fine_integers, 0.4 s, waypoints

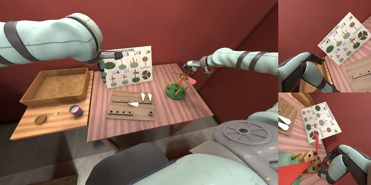R 473 -521 196, 14 -10 -99, 89 45 8, 0, tips 14 31 90, 16 45 92, 6 37 53. L 467 -2 335, 0 0 -100, -100 0 0, 81, tips 13 10 103, 18 -89 104, 3 -90 105. Camera 130 -30 606, 55 -24 -80, -35 -94 4
47285,-52084,19621,15652,25260,-147,0,1447,3086,9017,1567,4517,9171,557,3728,5300,46736,-212,33502,-22215,22213,42,8060,1269,1031,10332,1783,-8903,10426,343,-8953,10525

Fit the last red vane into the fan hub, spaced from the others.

47307,-52118,19030,15636,25266,-155,57,1511,3634,8735,1685,3914,8837,552,3630,5423,46749,-146,33492,-22215,22215,21,8060,1269,1031,10332,1783,-8903,10426,343,-8953,10525
